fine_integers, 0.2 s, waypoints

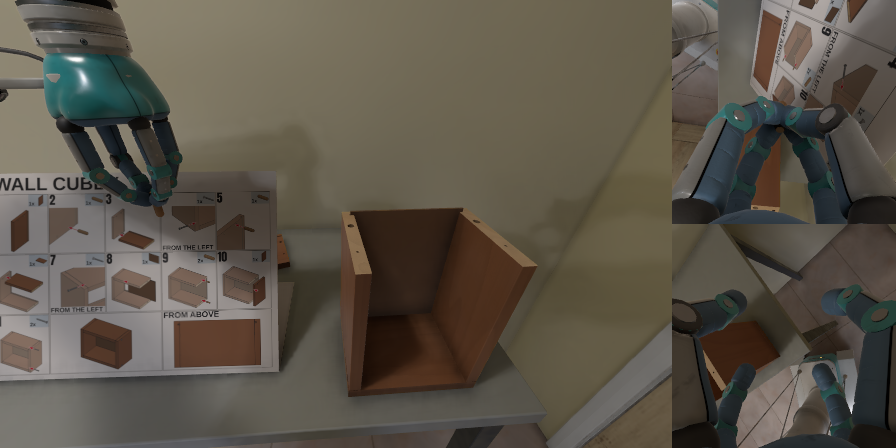R 468 -265 337, 52 24 -82, -74 -35 -58, 70, tips 0 -42 123, 42 0 124, 0 42 123, -42 0 123. L 318 312 272, 1 0 -100, 14 99 0, 1, tips 0 3 121, 6 0 122, 0 -11 122, -7 0 122. Base. Head 21 30. Camera 161 33 375, 81 31 -50, 36 -93 0
46821,-26539,33679,-21885,13865,-4423,7042,0,-4183,12328,4197,0,12356,0,4199,12320,-4213,0,12313,31754,31243,27189,2265,31207,32,124,0,335,12065,635,0,12161,0,-1129,12155,-674,0,12189,0,0,0,3685,5178

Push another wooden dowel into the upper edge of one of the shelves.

46658,-26503,33710,-21841,13949,-4448,7037,0,-4255,12324,4235,0,12347,0,4166,12317,-4239,0,12306,36289,22274,27189,6171,30714,45,0,0,-2257,9717,-2704,0,9049,0,2202,9370,2325,-100,9739,16,1,5,3696,5179
